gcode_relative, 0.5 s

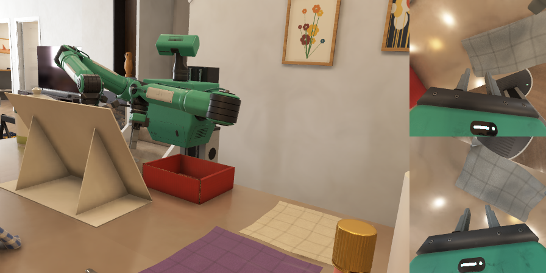R 538 -25 993, -1 -6 -100, -51 86 -5, 36. L 452 128 980, 23 5 -97, -55 -81 -17, 36. Base. Camera 1288 1095 1286, -78 -59 -20, -61 79 6

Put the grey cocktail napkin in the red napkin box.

T1 G91 G1 X18.1 Y45.2 Z-0.4 A0.7 B2.4 C-17.9 S36.0
T2 G91 G1 X-2.3 Y-4.0 Z-4.0 A-4.8 B3.6 C15.5 S35.7
